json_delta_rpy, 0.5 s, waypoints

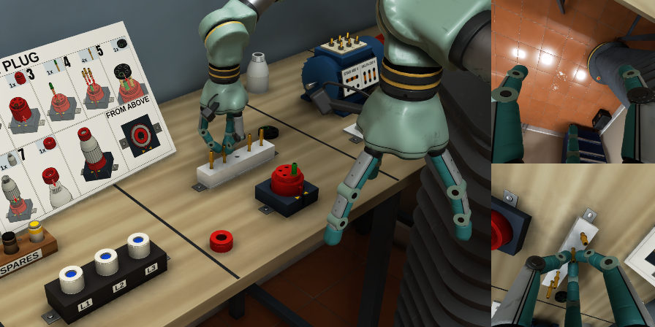R 563 -231 74, 0 -1 -100, 62 -79 0, 7, tips 0 -11 146, 11 6 146, -10 6 146. L 402 316 305, 0 0 -100, 0 -100 0, 142, tips 0 82 147, 71 -41 147, -71 -41 147. Camera 613 891 729, -7 -85 -53, -100 7 2

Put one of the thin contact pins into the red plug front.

{"right": {"position": {"x": -4.6, "y": 3.1, "z": 30.2}, "rotation": {"roll": 0.0, "pitch": 0.1, "yaw": 0.2}, "thumb": {"thumb_x": 0.0, "thumb_y": 18.3, "thumb_z": -10.2}, "index": {"index_x": -22.3, "index_y": -12.5, "index_z": -15.4}, "middle": {"middle_x": 22.6, "middle_y": -13.1, "middle_z": -15.7}}, "left": {"position": {"x": -0.1, "y": 0.0, "z": 0.0}, "rotation": {"roll": 0.0, "pitch": 0.0, "yaw": 0.1}}}
